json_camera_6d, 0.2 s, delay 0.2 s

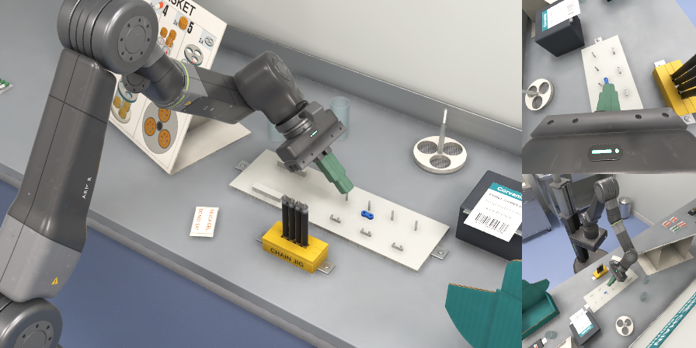R 141 19 1473, 60 78 18, -69 61 -38, 0. Camera 1062, -3 -75 -66
{"arm": {"position": [0.141, 0.019, 1.473], "rotation": [0.407, -0.104, -0.907, -0.691, 0.615, -0.380], "gripper": 0.000}}

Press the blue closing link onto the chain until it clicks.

{"arm": {"position": [0.152, 0.017, 1.462], "rotation": [0.199, 0.402, -0.894, -0.878, 0.478, 0.020], "gripper": 0.031}}
